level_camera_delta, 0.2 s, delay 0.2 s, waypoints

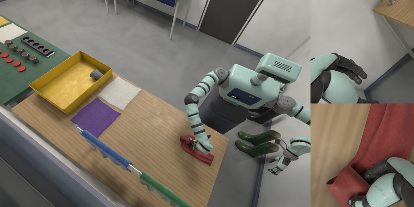R 349 1000 314, -35 55 76, 24 83 -50, 14, tips 13 25 105, 18 52 106, 3 52 105. L 784 860 127, -1 100 1, 46 0 89, 40, tips 13 -13 104, 18 -66 105, 3 -66 105. Base. Camera 1832, 8 85 52, 100 -10 0

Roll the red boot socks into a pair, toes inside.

R501497499489501496510t500496500i500505500m501505500 L499500500499501500501t500501500i500500500m500500500 B500501500
